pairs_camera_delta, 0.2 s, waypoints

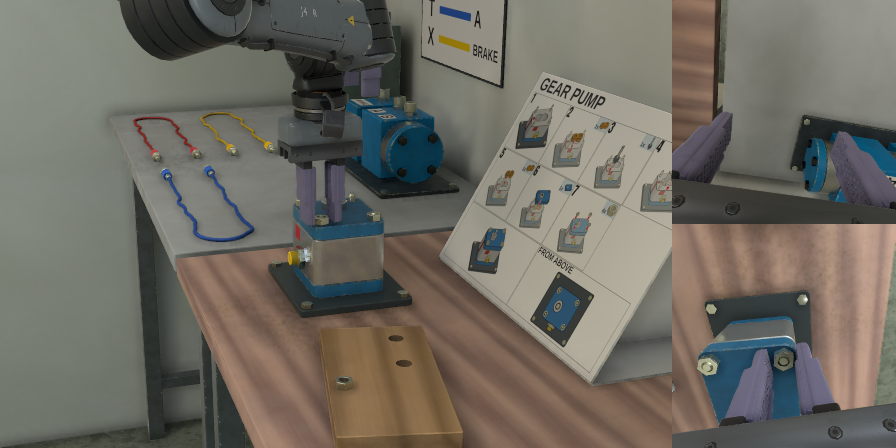R -19 -15 1281, 1 95 30, -93 12 -35, 25. L 39 -226 1635, 0 95 31, -29 -29 91, 94. Base. Camera 500, 0 -95 -31

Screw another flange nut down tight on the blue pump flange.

R: position x=+1 y=+0 z=+0 rotation rx=+0.0 ry=-25.8 rz=-8.1 | L: position x=+0 y=+0 z=+0 | base forward=+0 left=+0 turn_left=+0.0
